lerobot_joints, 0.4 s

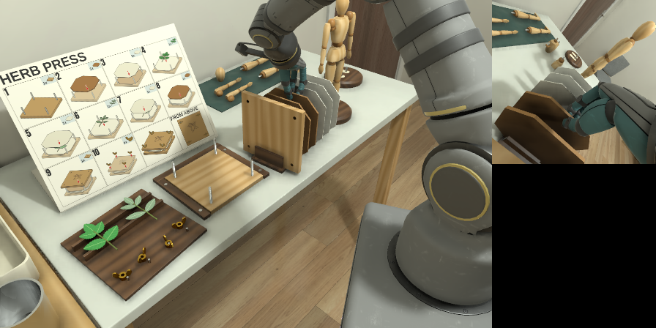R joints 36 35 -5 92 -44 48 97, 378 -390 151, 0 1 -100, -32 -95 0, 0, tips 13 33 104, 19 44 106, 3 46 105. Torso joints 579. Base. Camera 186 409 586, 29 -74 -61, -94 -34 -2
{"j1.pos": 35.8, "j2.pos": 34.6, "j3.pos": -5.5, "j4.pos": 92.0, "j5.pos": -43.6, "j6.pos": 48.1, "j7.pos": 97.1, "grip.pos": 0, "thumb_x.pos": 12.8, "thumb_y.pos": 33.4, "thumb_z.pos": 104.2, "index_x.pos": 19.2, "index_y.pos": 44.4, "index_z.pos": 105.7, "middle_x.pos": 3.0, "middle_y.pos": 45.6, "middle_z.pos": 105.1, "t1.pos": 579.2, "forward.pos": 0.0, "left.pos": 0.0, "turn_left.pos": 0.0}

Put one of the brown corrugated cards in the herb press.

{"j1.pos": 35.9, "j2.pos": 32.0, "j3.pos": -5.3, "j4.pos": 91.7, "j5.pos": -42.8, "j6.pos": 50.0, "j7.pos": 95.3, "grip.pos": 0, "thumb_x.pos": 14.6, "thumb_y.pos": 50.0, "thumb_z.pos": 97.6, "index_x.pos": 16.9, "index_y.pos": 32.5, "index_z.pos": 100.7, "middle_x.pos": 3.3, "middle_y.pos": 40.6, "middle_z.pos": 103.1, "t1.pos": 579.3, "forward.pos": 0.0, "left.pos": 0.0, "turn_left.pos": 0.0}
